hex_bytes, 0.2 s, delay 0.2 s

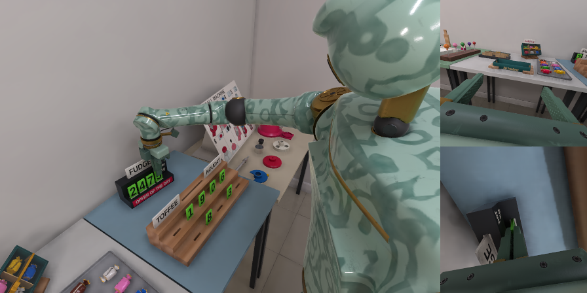R -227 572 687, 0 100 1, 76 1 -65, 3. L 10 563 -77, -93 7 37, 37 13 92, 110. Base. Camera 645, 0 56 83, 100 0 0

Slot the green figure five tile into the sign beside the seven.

800800800800800800E2D800800800800800800000800800800
